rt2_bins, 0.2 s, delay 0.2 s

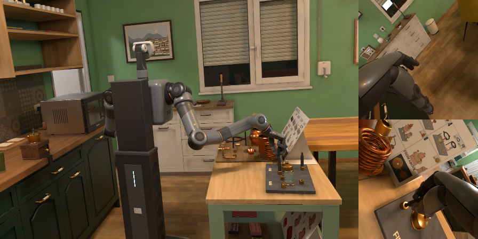R 177 -727 877, -14 -12 -98, 60 -80 1, 8, tips 17 33 124, 24 57 125, 6 58 124, -14 43 56. L 520 346 1056, 1 0 -100, -100 9 -1, 96, tips 17 13 122, 29 -106 123, 6 -107 125, -18 -107 121. Base. Camera -1669 -895 1464, 91 37 -20, 36 -93 -8

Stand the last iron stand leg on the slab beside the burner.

0 128 128 124 128 128 128 255 128 128 128 128 128 128 128 128 128 128 128 128 128 128 128 128 128 128 0 128 128 128 128 128 128 128 128 128 128 128 128 128 128 128
